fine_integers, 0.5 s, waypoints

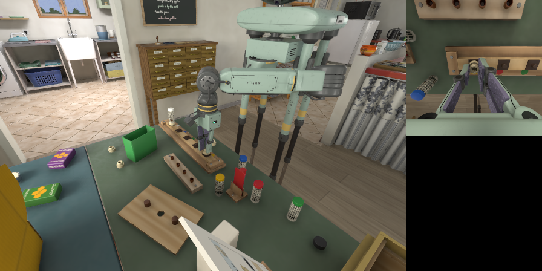R 654 54 65, 0 0 -100, -19 -98 0, 18. Camera 1077 440 472, -61 -58 -53, -70 72 1
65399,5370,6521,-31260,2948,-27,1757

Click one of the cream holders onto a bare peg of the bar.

65371,5366,4546,-31287,2912,-10,987
